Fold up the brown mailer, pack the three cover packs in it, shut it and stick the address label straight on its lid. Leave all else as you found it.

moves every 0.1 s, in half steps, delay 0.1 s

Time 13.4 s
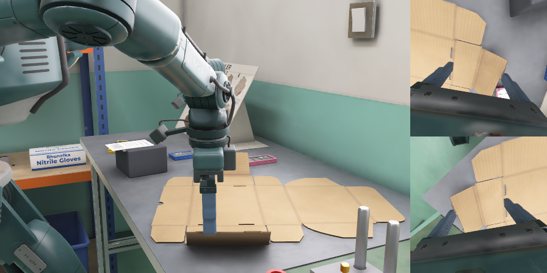C513 R502579426501600503501497600110e475493360 L503578522500600496500504600110e454501576

R497500551 L499500452493502501500
R497506546509498500500 L500506454493502501500
R498512533 L501512466
hold
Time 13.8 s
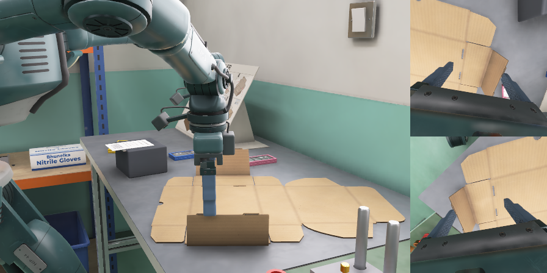C513 R502576433501600500501500600110e478491367 L503575515501600500500500600110e459499572

hold
hold
R516496504512500502500 L517494494
R537474504512500502497 L539474496486502501497
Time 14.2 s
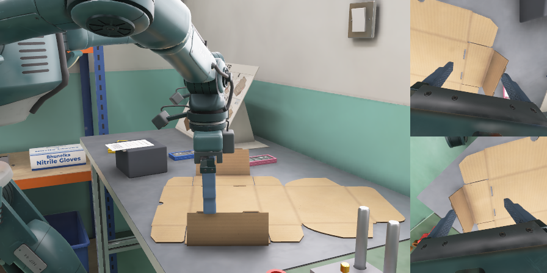C513 R502575434501600501501499600110e479491368 L503574514500600499500501600110e459499571

R563472503512500500500e497496496 L562472496e514490487
R571484505510500499500e506504510 L569484495491500500497e527494472
R576498508507500499500e511516522 L576498492494500499500e537504466
R580506508504500500496e515522531 L578506491494500499500e535510462
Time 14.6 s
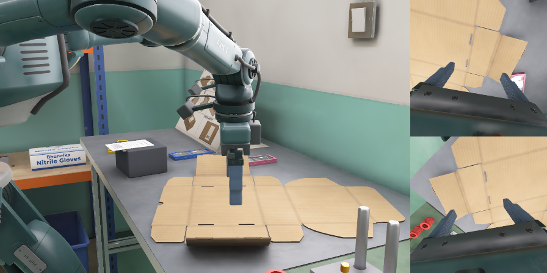C513 R515572435500600508501492600107e479491368 L516570513500600493501507600105e463498568

R578510509505500498500e516524537 L577510493496500500500e539512455
R573516509505500498500 L573516492496500500497
R561536506 L559536492497500498500
R545554505503500499497 L544556495497500498500
